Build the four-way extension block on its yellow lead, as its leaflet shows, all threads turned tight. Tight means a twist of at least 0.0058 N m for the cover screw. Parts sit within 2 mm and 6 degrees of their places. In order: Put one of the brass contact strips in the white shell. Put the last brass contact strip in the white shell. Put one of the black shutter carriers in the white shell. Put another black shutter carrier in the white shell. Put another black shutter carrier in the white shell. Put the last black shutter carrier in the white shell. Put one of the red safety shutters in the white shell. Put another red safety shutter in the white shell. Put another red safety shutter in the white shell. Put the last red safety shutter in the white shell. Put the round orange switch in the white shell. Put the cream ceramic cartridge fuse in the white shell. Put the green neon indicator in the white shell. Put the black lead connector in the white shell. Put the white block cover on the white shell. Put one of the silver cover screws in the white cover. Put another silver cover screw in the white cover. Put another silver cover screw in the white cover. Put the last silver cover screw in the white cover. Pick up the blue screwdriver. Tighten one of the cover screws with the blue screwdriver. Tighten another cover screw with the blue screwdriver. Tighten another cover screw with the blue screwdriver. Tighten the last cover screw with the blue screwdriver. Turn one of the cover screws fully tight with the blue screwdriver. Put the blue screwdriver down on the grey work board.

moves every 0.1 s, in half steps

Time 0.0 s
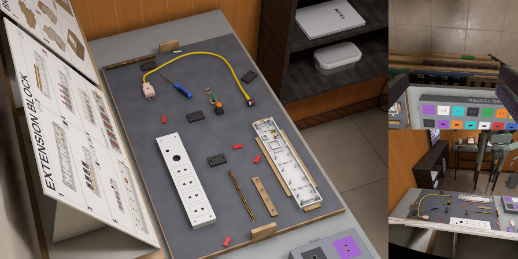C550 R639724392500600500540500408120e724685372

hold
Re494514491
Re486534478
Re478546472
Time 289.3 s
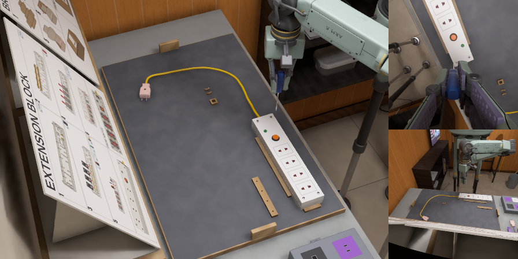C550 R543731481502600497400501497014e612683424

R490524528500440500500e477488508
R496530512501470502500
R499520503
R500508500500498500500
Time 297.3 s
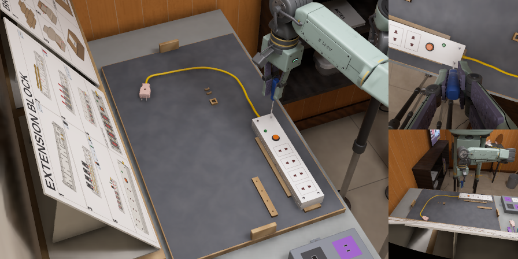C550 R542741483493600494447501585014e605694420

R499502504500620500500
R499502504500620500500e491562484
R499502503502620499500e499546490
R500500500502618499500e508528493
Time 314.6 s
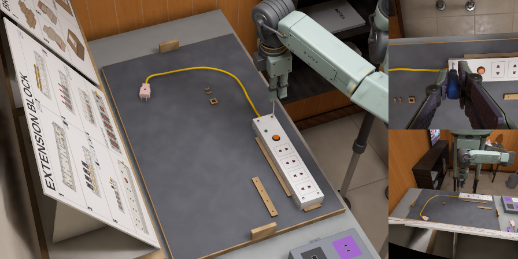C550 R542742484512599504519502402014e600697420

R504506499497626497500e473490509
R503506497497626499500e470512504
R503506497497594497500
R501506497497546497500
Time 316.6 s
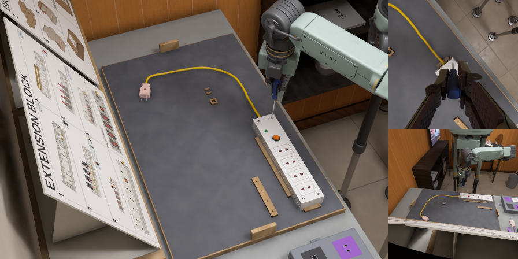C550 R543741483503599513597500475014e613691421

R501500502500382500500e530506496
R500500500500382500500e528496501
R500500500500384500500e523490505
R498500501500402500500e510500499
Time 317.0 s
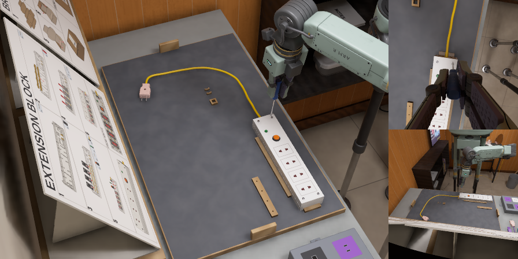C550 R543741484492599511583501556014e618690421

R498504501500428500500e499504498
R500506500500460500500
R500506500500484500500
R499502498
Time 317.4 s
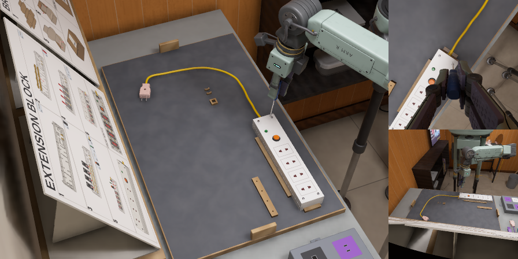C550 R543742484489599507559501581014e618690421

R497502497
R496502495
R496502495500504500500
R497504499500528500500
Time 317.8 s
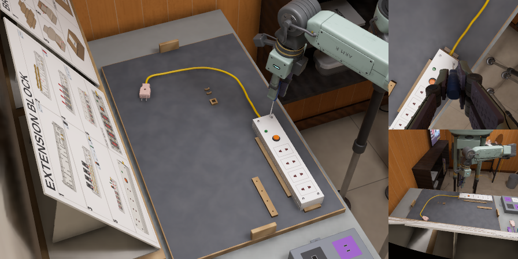C550 R542742483489599508560500580014e618691421

R501504502498556501500
R501506504499586503500e473550483
R503506503500608500500e465558482
R503506503502622499500
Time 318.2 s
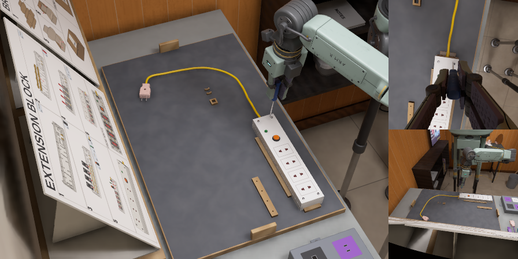C550 R542742483494599511593502537014e613699418

R503506503503624497500e449550492
R503506503503620497500e460516501
R503506503501622497500e475482506
R503506501501624497500e474470511
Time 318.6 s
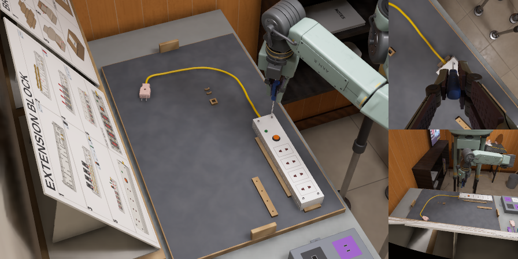C550 R542742483504599512589502454014e605703418

R504506501501624496500e472470511
R504506501499622496500e473468513
R504506501499614496500e470482510
R504506501499572496500
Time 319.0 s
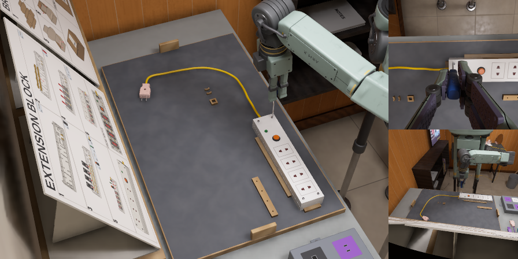C550 R542742483511599504523501403014e600698420

R504506499499530496500
hold
hold
R504492499499496496500
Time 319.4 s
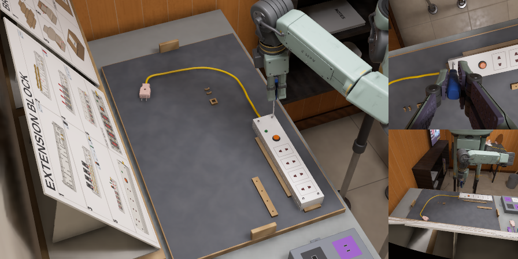C550 R542742483512599503511502401014e599698420

R504478499499486496500
R501476502499454498500
R501486502500418500500e541456510
R500494500500396500500e557446513
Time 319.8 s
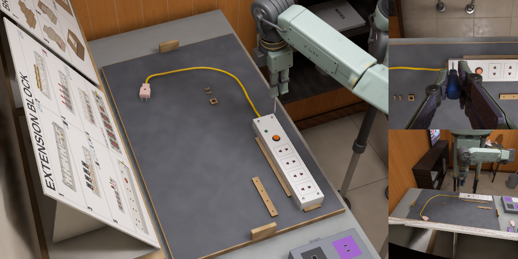C550 R543738483512599506541500409014e603692421

R500496500500388500500e550474505
R498496501500386500500e536504494
R498498501501384502500e534510495
R498496501500386500500e534504495
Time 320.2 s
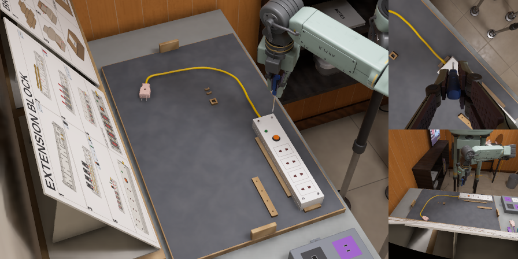C550 R542737484504599513595500468014e612689422

R500496500500386500500e528506497
R498498501500386500500e524506496
R498500501500384500500e518508496
R499498498500386500500e513500500
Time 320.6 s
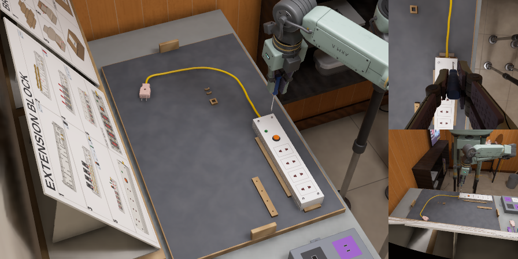C550 R542737484493599511588501548014e616690421

R499498498500384500500e506498500
R499498498500386500500e499490504
R500498500500386500500e491488505
R500498500500386500500e480490504
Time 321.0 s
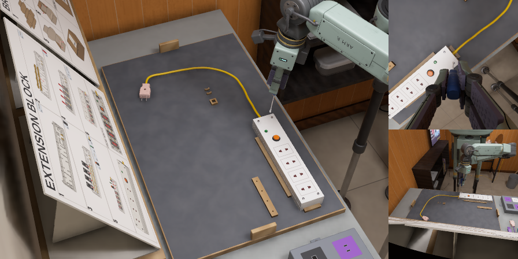C550 R542736483487599503524501597014e617689422

R500498500500384500500e471494501
R499498498500386500500e468488506
R500498500500386500500e466490505
R502498499500384500500e467486509
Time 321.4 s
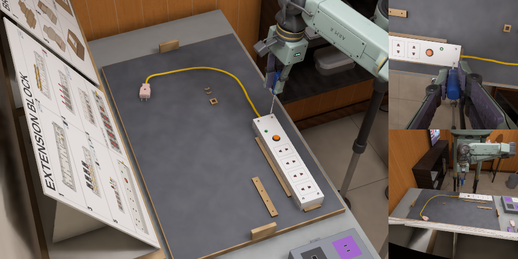C550 R542736483489599492445501583014e610687423

R502500499500384500500e468482511
R502500499500390500500e467490509
R500500500500398500500e478482511
R500504500500422500500e489484510
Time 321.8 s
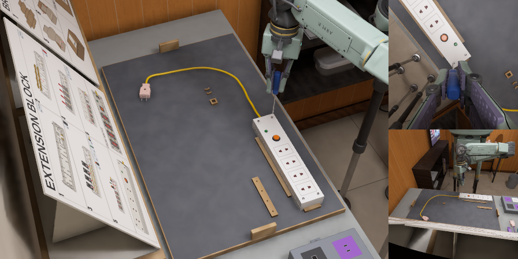C550 R542736483498599487402501520014e605684425

R500506500500446500500e485504501
R500506500500474500500
R500504500500490500500e492510496
hold
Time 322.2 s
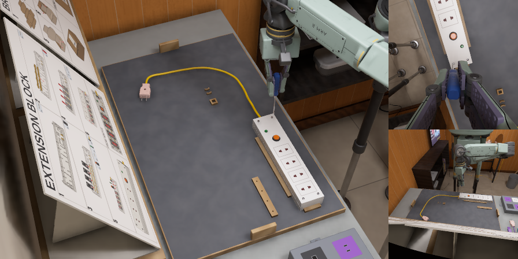C550 R542737483502599487400501495014e602684425

hold
R501492502494500500500
R501486504490500501500
R502488506488500502500
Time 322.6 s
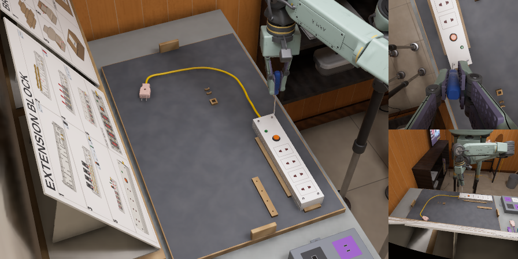C550 R543735484501598483400500494014e601682426

R503496503492500501500
R501500502496500499500
hold
hold
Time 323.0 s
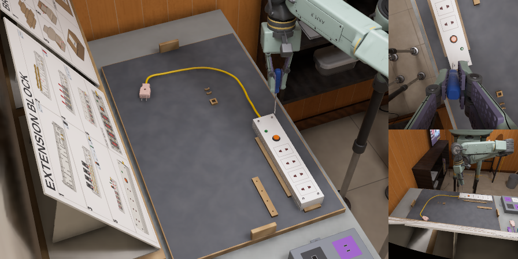C550 R543735484501598479400500495014e600680428

hold
R500512500498500501500
R500522500
R498528501497502499500
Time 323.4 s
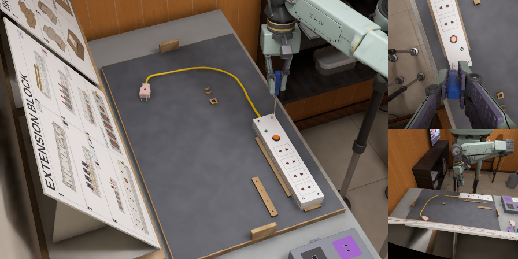C550 R543737484501597478400499494014e600680428

R498526501
R500520500
R500514500
R500508500
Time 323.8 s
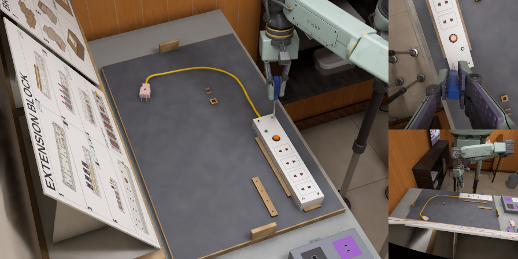C550 R543742484501597477400500495014e599681428

hold
hold
R502502499500524500500
R504502499501552502500
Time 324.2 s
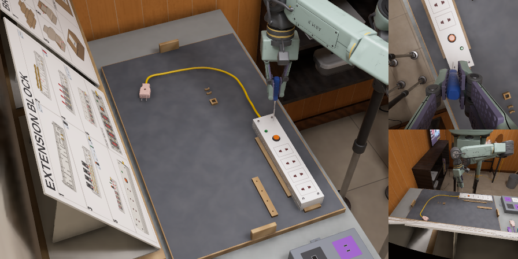C550 R543742484499597477400500506014e599681427

R504502499501580502500e513562468
R501502497501592502500
R499502498500564500500
R500502500500526500500
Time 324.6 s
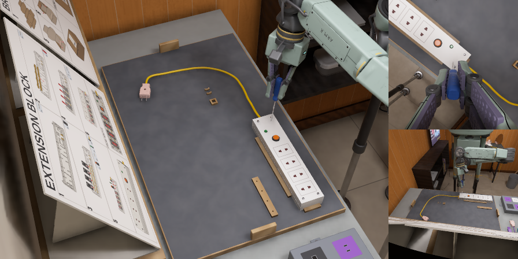C550 R543742484488597480415500553014e601693421

hold
hold
R500502500502524499500
R500502500502552499500e530518488
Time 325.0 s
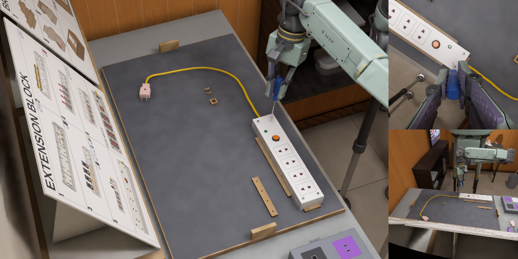C550 R544742484486597482422500563014e602694421

R501502497503582501500e543540484
R501502497503602501500e555548482
R499502498502612499500
R499502498500606500500
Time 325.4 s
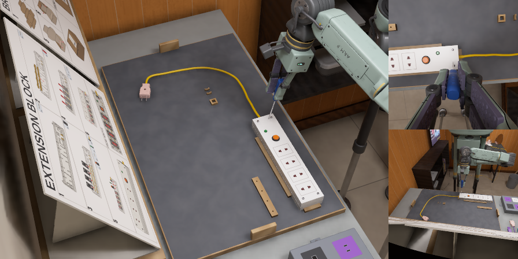C550 R544742483478597496483500599014e611704417

R499504498501570502500
hold
hold
R498502501502500499500
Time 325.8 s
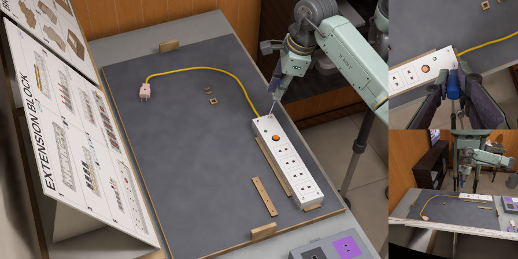C550 R544742483477597501504500600014e612712416

hold
hold
R498502501500524500500e506510498
R498504501500552500500e516510499
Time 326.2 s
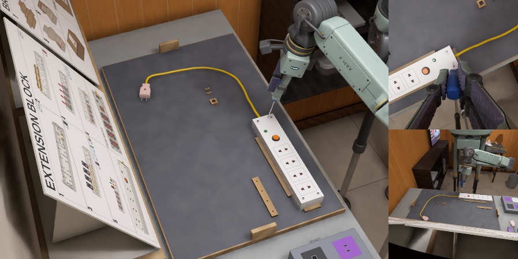C550 R544742483477597503516500599014e612713416

R497504499502580499500e512528498
R498504501502602499500e509530497
R498504501502614499500e493534498
R498504501502608499500e487516500
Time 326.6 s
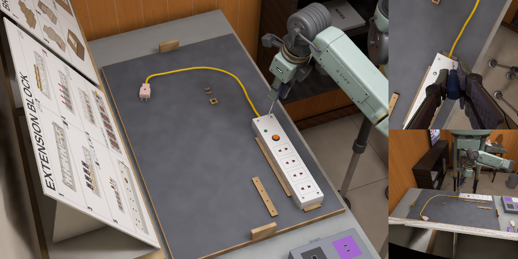C550 R543742483485597518577501564014e613718415

R500504500501570497500
hold
hold
R503504501501500497500
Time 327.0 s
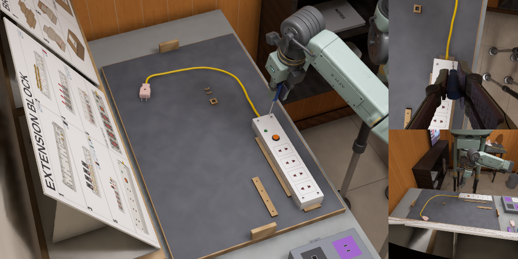C550 R543742482489597520589501546014e612719415

hold
R501502502501498497500
R501502502501490497500
R501500502501482497500
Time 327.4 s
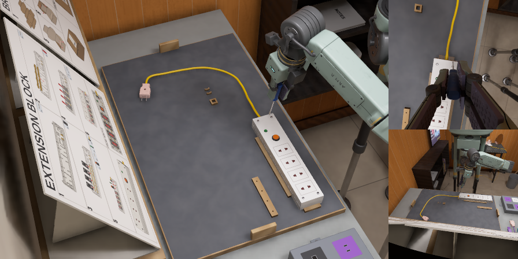C550 R543742483488597521587500550014e612718415

R503494501499486498500
R500488500499492498500
R497482499500488500500
R496478499500474500500
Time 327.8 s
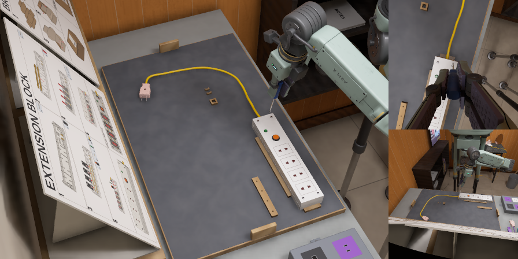C550 R543739483487597519581499558014e613715415

R494480500500446500500
R489486499500420500500
R487492498500404500500
R486494496500398500500
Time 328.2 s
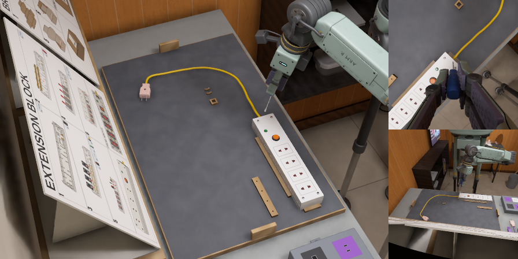C550 R541737482479597509536499593014e617703417

R486494496501392502500
R488496496501392502500e487436523
R489496497500392500500e451472510
R486496496500392500500e434482509
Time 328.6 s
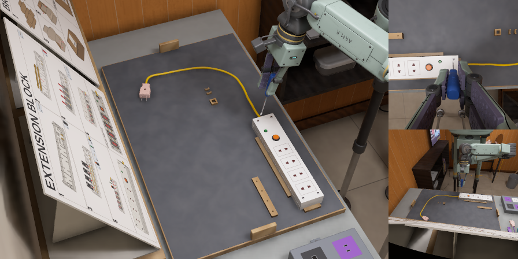C550 R538736482479597492460499592014e615689422

R487496498500390500500e433476514
R489496497500390500500e442466521
R489496497500392500500e444468523
R489496497500392500500e441484519
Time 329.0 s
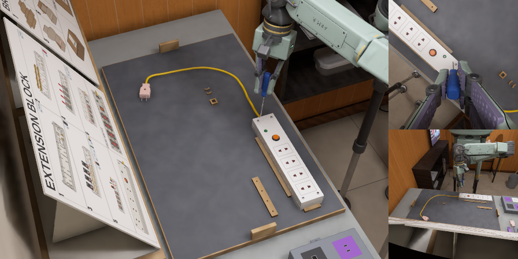C550 R535735481491597479407500538014e602683426

R489498499498398501500e452482520
R491500499498406501500e471466526
R494506500498430501500e485470520
R496512501501456502500e487496504
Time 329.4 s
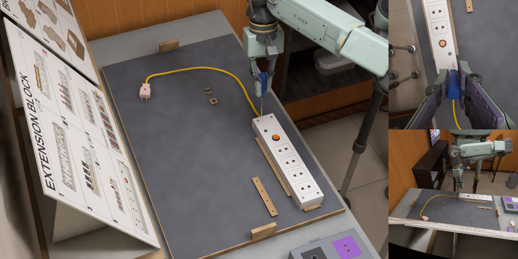C550 R534735481504597477402499479014e594678430

R498510501501478502500e491510497
hold
hold
hold
